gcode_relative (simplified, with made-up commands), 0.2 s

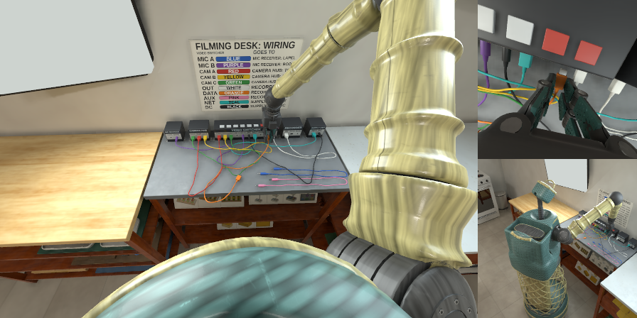R 714 -459 57, 1 -1 -100, -36 -93 0, 17. Base. Head -24 49. Camera 123 -32 702, 60 -27 -75, -40 -92 0

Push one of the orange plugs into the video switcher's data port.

G91 G1 X1.6 Y-0.5 Z-6.9 A0.0 B0.0 C0.0 S0.0
